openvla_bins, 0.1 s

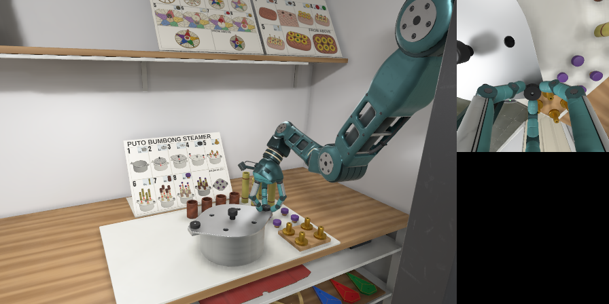R 122 175 995, -2 96 29, 85 -13 51, 30, tips 0 -24 151, 19 11 152, -21 12 152. Base. Camera 573, 2 -96 -28

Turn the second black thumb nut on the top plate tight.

128 128 128 129 121 127 49 128 128 128 127 127 127 129 127 127 128 128 128
